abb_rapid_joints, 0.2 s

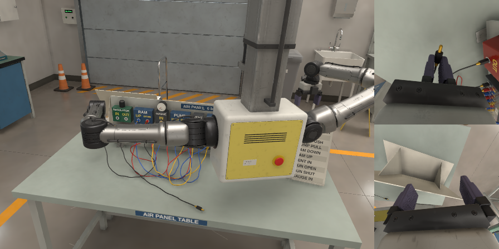R joints 8 114 8 127 119 -89 36, 326 -402 328, 0 0 -100, 0 -100 0, 94. L joints 69 85 -73 85 86 -82 33, 437 648 124, 7 5 -100, 54 -84 0, 13. Torso joints 325. Base. Camera -921 419 828, 89 -15 -43, -15 -99 3
T_ROB_R: MoveAbsJ [8.1,114.4,8.5,126.7,119.4,-88.5,36.5], vmax, fine, tool0;
T_ROB_R: g_MoveTo 94.0;
T_ROB_L: MoveAbsJ [69.3,85.3,-73.2,85.0,85.7,-81.8,32.6], vmax, fine, tool0;
T_ROB_L: g_MoveTo 13.1;
Set_torso [324.7];
Set_base [0.0,0.0,0.0];

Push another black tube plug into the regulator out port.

T_ROB_L: MoveAbsJ [70.4,85.8,-71.8,90.1,84.5,-84.7,28.0], vmax, fine, tool0;
T_ROB_L: g_MoveTo 0.0;
